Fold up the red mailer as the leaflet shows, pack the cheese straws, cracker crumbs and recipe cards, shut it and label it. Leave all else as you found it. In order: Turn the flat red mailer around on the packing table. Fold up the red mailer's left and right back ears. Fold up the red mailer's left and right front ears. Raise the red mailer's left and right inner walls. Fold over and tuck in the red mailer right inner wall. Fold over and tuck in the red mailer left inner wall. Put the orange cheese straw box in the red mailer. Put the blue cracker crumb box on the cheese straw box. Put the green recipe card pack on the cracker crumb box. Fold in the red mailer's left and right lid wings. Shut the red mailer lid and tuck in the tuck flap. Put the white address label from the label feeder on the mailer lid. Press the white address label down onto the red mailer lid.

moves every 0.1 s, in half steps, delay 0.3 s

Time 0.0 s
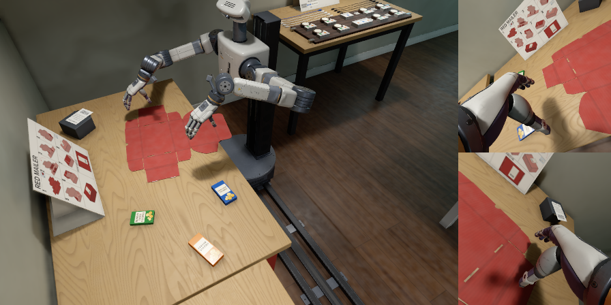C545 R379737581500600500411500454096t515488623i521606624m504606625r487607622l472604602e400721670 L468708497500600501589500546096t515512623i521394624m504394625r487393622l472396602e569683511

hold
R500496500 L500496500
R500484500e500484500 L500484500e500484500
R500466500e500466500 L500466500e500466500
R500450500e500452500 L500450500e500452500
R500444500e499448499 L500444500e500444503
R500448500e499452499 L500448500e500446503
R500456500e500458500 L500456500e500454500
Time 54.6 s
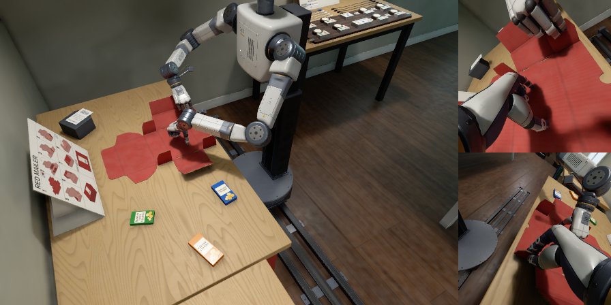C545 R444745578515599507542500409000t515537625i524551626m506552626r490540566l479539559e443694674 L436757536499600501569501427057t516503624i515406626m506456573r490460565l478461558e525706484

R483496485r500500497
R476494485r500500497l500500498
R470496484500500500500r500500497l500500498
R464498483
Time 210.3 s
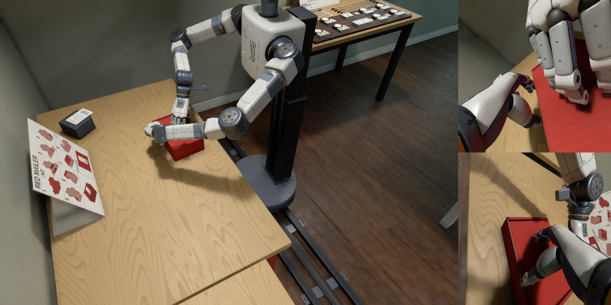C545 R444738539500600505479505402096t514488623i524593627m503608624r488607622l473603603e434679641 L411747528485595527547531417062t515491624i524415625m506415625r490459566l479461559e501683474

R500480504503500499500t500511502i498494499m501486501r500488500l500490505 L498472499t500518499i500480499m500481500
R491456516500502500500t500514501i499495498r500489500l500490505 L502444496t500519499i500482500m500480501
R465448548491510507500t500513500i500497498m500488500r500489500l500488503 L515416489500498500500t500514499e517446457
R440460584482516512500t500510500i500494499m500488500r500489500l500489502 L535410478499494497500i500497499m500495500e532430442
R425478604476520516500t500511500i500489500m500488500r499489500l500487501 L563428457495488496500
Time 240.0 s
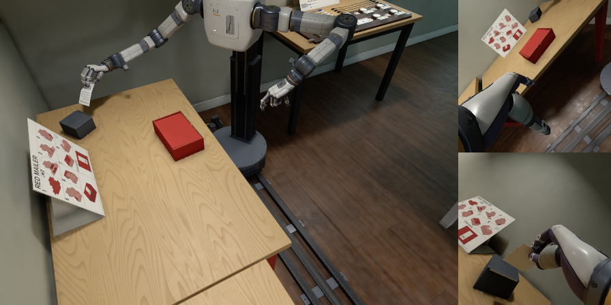C545 R318713591458557429471418451000t516542623i521553624m505553624r488549621l472552610e391704704 L548711539500600500598500517096t515512623i523398626m506394626r490459566l479461559e629649597

B528554443
B526557442
B523557443
B519553447
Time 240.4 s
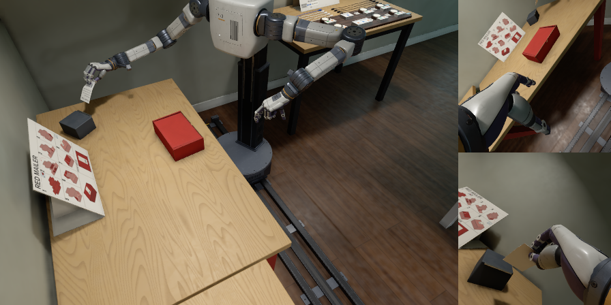C545 R319713597449557436464418455000t516542623i521553624m505553624r488549621l472552610e406704701 L540712515500600500600500504096t515512623i523398626m506394626r490459566l479461559e627649562

B514546454
B511538463
B507527474
B502514486
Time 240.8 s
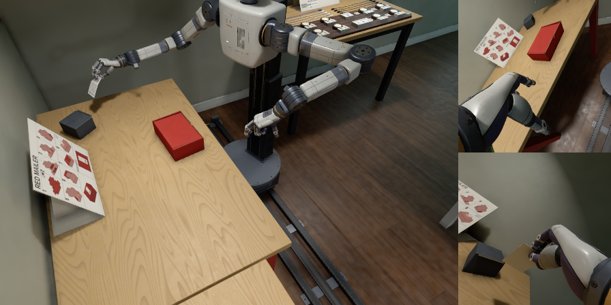C545 R326713608439557445457418462000t516542623i521553624m505553624r488549621l472552610e429704696 L529712489500600501599500487096t515512623i523398626m506394626r490459566l479461559e623649521

hold
hold
hold
hold
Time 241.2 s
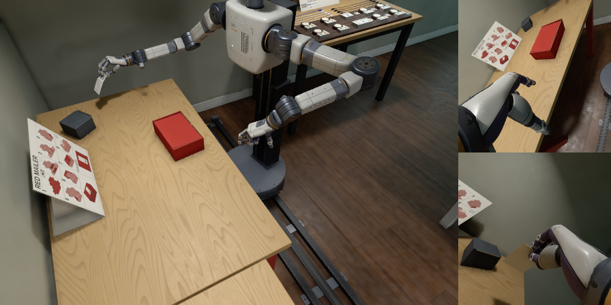C545 R331713614434558451454418465000t516542623i521553624m505553624r488549621l472552610e441704692 L523712478500600501598500478096t515512623i523398626m506394626r490459566l479461559e620649502

hold
hold
hold
hold
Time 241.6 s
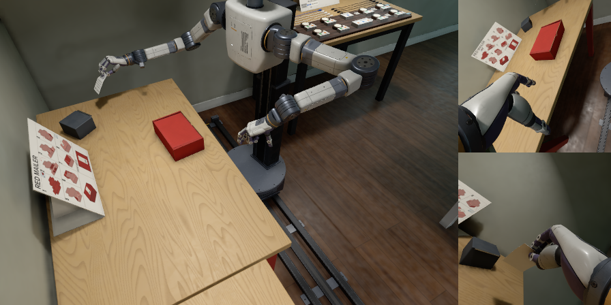C545 R330713615435557451454418466000t516542623i521553624m505553624r488549621l472552610e441704693 L523712479500600500598500478096t515512623i523398626m506394626r490459566l479461559e620649503

hold
hold
hold
hold
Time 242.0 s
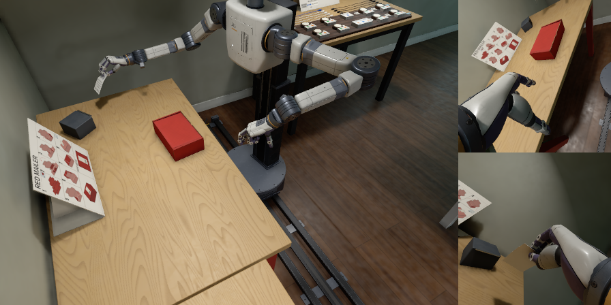C545 R331713615435557451454418466000t516542623i521553624m505553624r488549621l472552610e441704693 L523712479500600500598500478096t515512623i523398626m506394626r490459566l479461559e620649503

hold
hold
hold
hold
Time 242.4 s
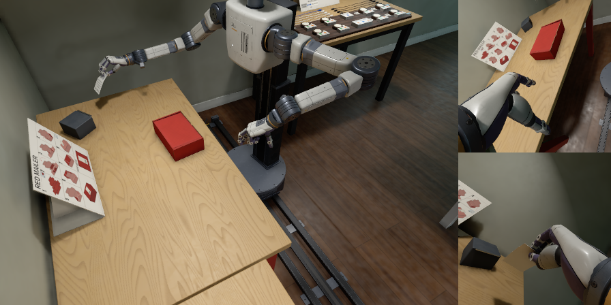C545 R331713615435557451454418466000t516542623i521553624m505553624r488549621l472552610e441704693 L523712479500600500598500478096t515512623i523398626m506394626r490459566l479461559e620649503

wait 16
R523500483 L482502507500504500500
R548500464 L462504514498510499500
R578500441500502500500 L439508521496516499500
R593500428500504500500 L425510523496520499500
R604500421 L417510527496522499500
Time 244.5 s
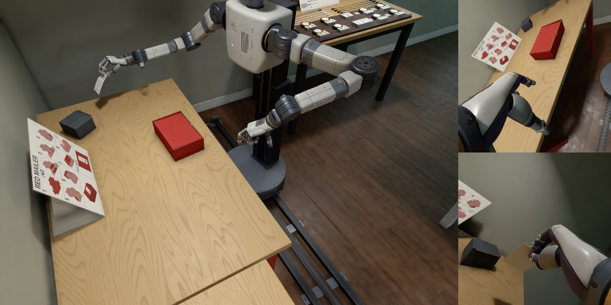C545 R332713614435557451454418466000t516542623i521553624m505553624r488549621l472552610e441704693 L522712479500600500597500478096t515512623i523398626m506394626r490459566l479461559e619649502

R606500420500502500500t501513495 L415508526496522499500
R604500421500502500500e548544466 L417508527496522499500
R606500420500502500500 L415510528494522501500
R606498420500502500500 L417512530494522501500
